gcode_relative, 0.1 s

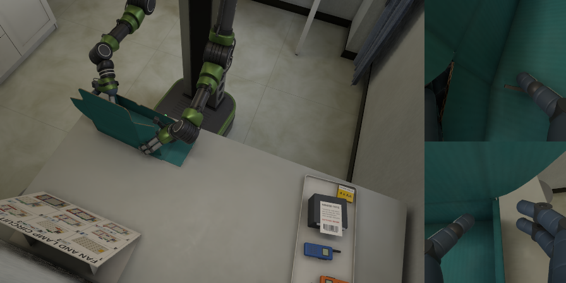R 594 -92 871, 79 5 -61, 8 -100 2, 49, tips 0 -34 145, 12 33 147, -12 33 147. L 595 136 813, 54 -63 -56, -84 -30 -46, 50, tips 0 34 146, 12 -33 146, -12 -33 147. Base. Camera 995 627 1904, -44 -21 -87, -50 87 4

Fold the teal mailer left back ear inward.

T1 G91 G1 X-13.4 Y14.7 Z2.3 A-0.9 B2.3 C3.7 S49.9
T2 G91 G1 X0.0 Y0.0 Z0.0 A0.0 B0.0 C0.0 S69.4
